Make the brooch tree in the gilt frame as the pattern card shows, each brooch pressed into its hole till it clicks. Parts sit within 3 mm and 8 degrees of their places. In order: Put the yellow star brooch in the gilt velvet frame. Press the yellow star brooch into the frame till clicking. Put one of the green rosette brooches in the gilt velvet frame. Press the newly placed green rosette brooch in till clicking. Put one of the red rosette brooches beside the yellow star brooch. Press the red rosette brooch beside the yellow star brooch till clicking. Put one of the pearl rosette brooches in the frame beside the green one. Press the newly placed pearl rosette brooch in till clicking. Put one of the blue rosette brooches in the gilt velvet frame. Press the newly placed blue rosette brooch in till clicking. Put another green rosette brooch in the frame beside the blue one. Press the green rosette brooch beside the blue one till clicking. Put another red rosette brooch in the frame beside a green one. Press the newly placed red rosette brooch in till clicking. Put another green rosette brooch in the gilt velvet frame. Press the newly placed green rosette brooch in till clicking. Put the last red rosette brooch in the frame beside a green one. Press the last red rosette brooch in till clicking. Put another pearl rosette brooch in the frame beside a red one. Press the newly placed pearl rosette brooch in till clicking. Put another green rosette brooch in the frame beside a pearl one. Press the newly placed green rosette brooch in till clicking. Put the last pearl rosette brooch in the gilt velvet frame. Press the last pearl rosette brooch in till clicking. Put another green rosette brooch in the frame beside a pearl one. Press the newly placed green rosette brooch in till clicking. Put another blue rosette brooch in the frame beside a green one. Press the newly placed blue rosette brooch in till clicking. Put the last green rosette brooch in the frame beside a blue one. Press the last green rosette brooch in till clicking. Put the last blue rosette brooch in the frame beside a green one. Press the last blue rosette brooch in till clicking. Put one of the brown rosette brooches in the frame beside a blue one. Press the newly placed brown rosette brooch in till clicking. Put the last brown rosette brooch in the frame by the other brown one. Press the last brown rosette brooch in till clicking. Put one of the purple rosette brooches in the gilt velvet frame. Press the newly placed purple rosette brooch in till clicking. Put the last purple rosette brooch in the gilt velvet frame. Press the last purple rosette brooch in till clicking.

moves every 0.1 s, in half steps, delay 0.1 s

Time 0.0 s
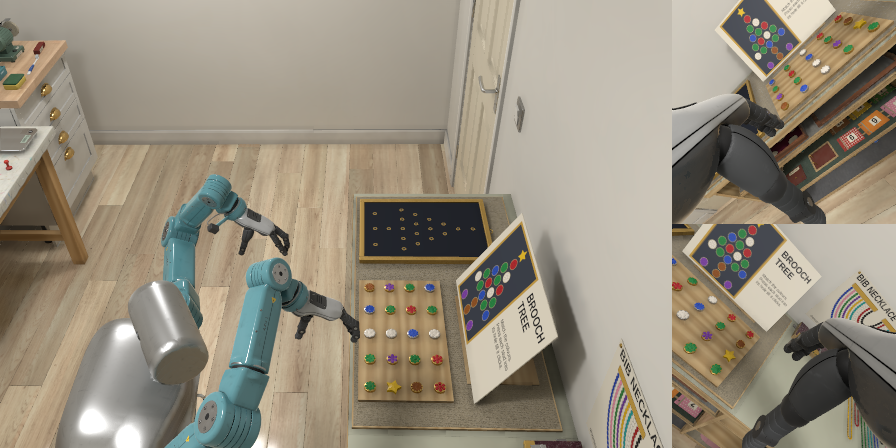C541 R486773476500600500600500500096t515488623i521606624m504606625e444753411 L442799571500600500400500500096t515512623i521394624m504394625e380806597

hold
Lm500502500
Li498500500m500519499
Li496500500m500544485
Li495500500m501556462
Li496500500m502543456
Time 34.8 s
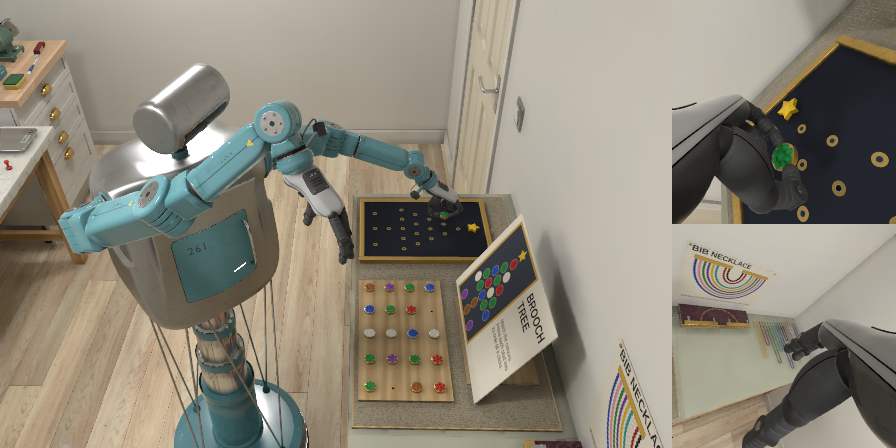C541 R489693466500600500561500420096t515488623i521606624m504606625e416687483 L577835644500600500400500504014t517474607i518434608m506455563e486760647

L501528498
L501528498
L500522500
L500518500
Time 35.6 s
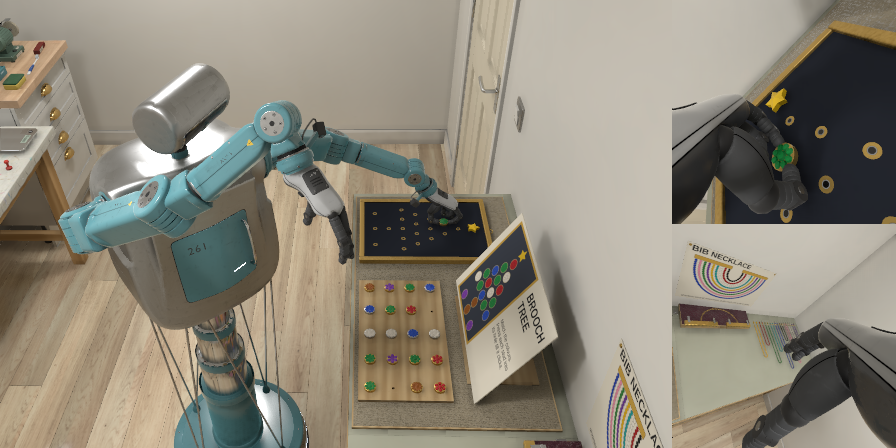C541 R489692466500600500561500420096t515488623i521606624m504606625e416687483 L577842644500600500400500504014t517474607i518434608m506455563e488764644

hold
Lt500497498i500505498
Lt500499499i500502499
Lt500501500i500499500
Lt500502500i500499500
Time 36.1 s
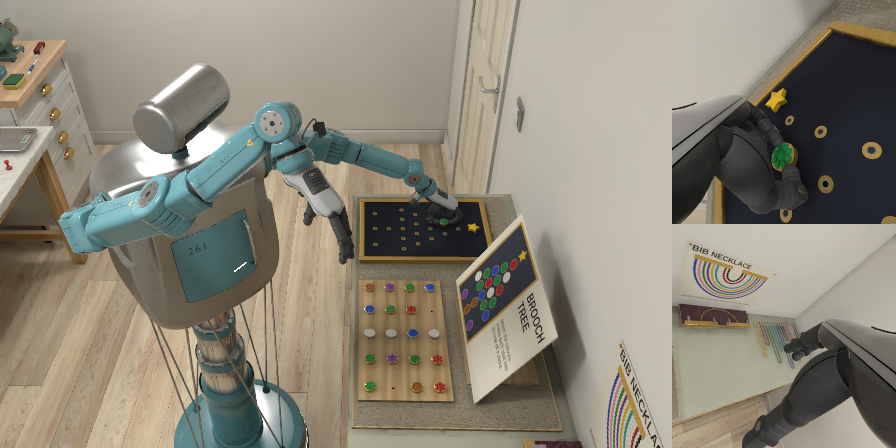C541 R489693466500600500561500420096t515488623i521606624m504606625e416687483 L577842644500600500400500504014t517474607i517433608m506455563e488764644

Lt500503500i500498500
Lt500503500i500498500
Lt499505500i499495500m500500502
Lt499503500m500501506
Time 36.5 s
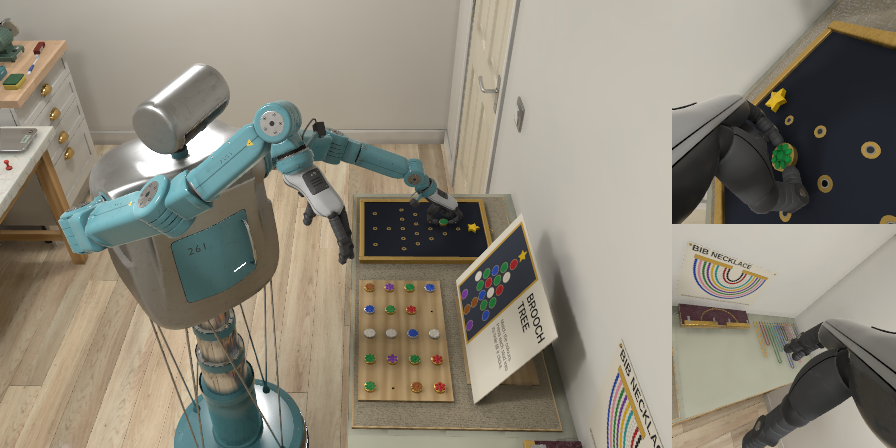C541 R489692466500600500561500420096t515488623i521606624m504606625e416687483 L577842644500600500400500504018t517476607i517431608m506455563e488764644

hold
Lm500500506
Lm500500506
L500492500m500500505
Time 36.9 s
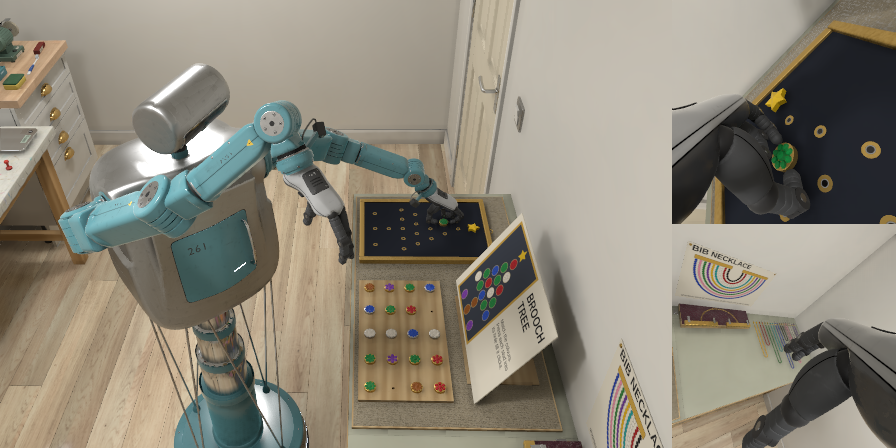C541 R489692466500600500561500420096t515488623i521606624m504606625e416687483 L577842644500600500400500504023t516479607i516427608m506456569e488764644

L497484501
L484480503
L471482504m500500501
L473490505
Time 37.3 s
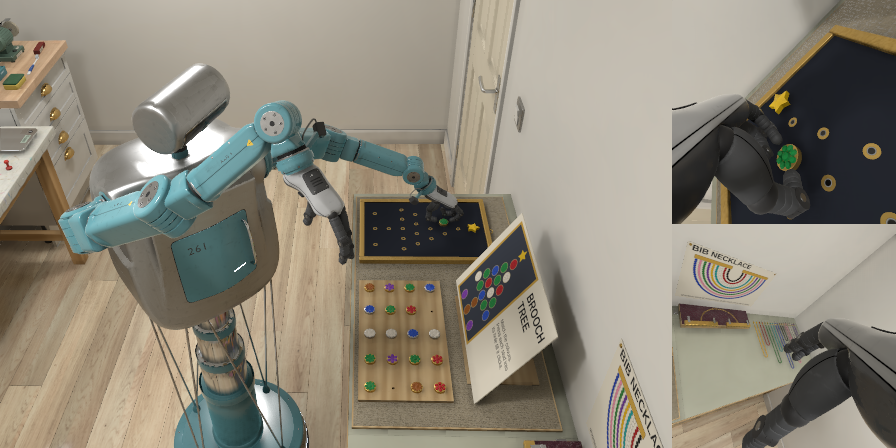C541 R489693466500600500561500420096t515488623i521606624m504606625e416687483 L576840644500600500400500504023t516479606i516427608m506456574e486762646

L482502504
L491516501
L497524501
L497526501
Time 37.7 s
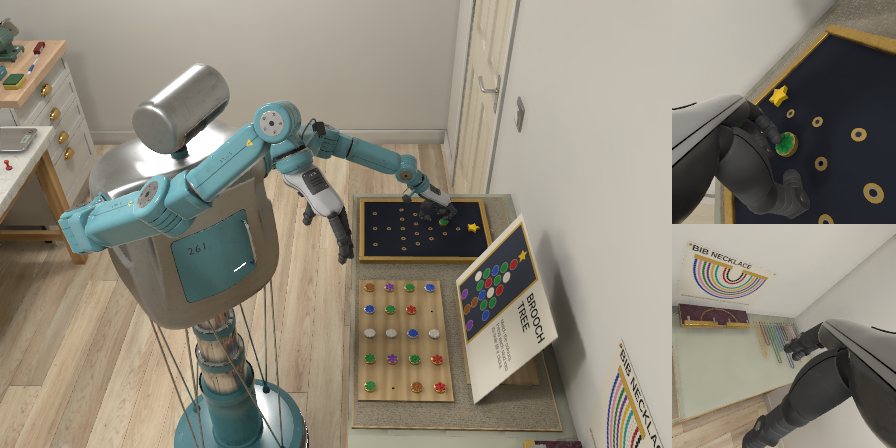C541 R489692466500600500561500420096t515488623i521606624m504606625e416687483 L571839645500600500400500504023t516479606i517427607m506456574e482762648

L496528500
Li499497503
hold
Li499496505
